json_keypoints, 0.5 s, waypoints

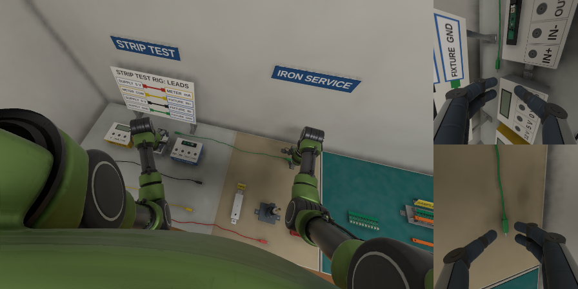R 556 -268 51, 31 0 -95, 95 1 31, 29, tips 0 -23 145, 12 22 147, -12 22 147. L 461 399 112, 57 0 -82, -82 0 -57, 28, tips 0 23 145, 12 -22 146, -12 -22 146. Base. Camera 94 17 935, 44 12 -89, 26 -97 0
{"right": {"points": [518.9, -267.7, 164.9, 532.6, -267.8, 43.2, 578.8, -267.5, 58.1], "thumb": [0.0, -23.3, 145.5], "index": [11.5, 22.4, 146.7], "middle": [-11.5, 22.4, 146.7]}, "left": {"points": [392.0, 398.9, 210.6, 441.0, 398.9, 98.5, 480.1, 398.9, 125.7], "thumb": [0.0, 22.6, 145.5], "index": [11.5, -22.1, 146.4], "middle": [-11.5, -22.1, 146.4]}, "base": [0.0, 0.0, 0.000]}

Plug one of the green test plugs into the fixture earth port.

{"right": {"points": [558.1, -261.3, 135.2, 537.9, -266.5, 14.5, 586.8, -265.9, 16.2], "thumb": [0.0, -23.7, 144.8], "index": [11.5, 22.3, 146.7], "middle": [-11.5, 22.3, 146.7]}, "left": {"points": [392.6, 399.0, 210.2, 441.6, 398.9, 98.1, 480.9, 399.0, 125.4], "thumb": [0.0, 22.9, 145.5], "index": [11.5, -22.4, 146.2], "middle": [-11.5, -22.4, 146.2]}, "base": [0.1, 0.0, 0.000]}
